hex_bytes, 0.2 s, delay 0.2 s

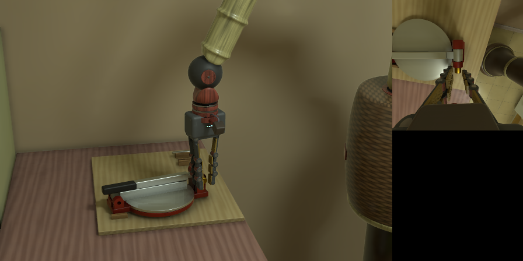R 24 652 1353, 0 100 0, 90 0 43, 25. Camera 734, 0 36 93, 100 0 0

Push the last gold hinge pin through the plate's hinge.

8067FD78C800800800C18
